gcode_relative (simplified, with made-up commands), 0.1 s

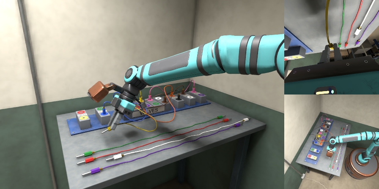R 673 274 78, -3 55 -84, -100 -6 0, 14. Base. Camera 8 513 452, 82 -47 -32, -50 -87 0

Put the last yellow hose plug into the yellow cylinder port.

G91 G1 X9.0 Y3.5 Z10.9 A-3.8 B-0.2 C2.1 S0.2
